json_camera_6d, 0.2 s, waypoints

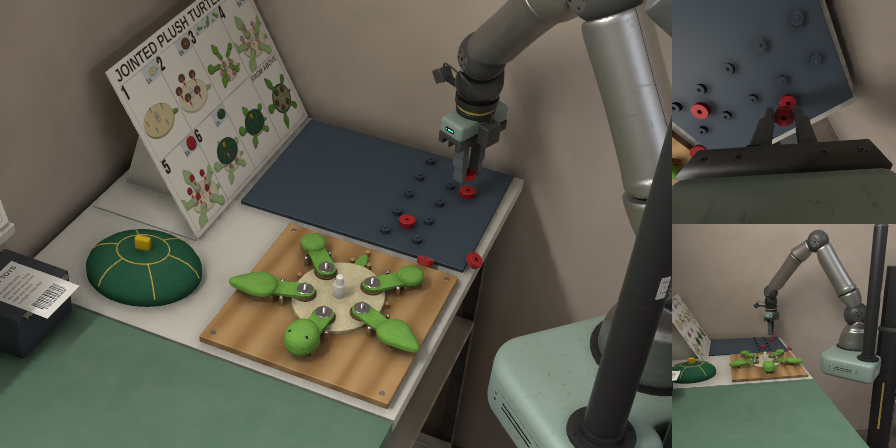R 220 -89 1872, -3 77 64, 76 -40 52, 26. Base. Camera 1104, 6 -79 -61
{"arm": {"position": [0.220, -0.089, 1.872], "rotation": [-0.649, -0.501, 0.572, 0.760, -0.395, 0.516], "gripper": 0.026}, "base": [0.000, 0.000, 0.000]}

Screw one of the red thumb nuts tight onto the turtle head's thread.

{"arm": {"position": [0.203, -0.080, 1.855], "rotation": [-0.856, -0.346, 0.383, 0.515, -0.529, 0.674], "gripper": 0.000}, "base": [0.000, 0.000, 0.000]}
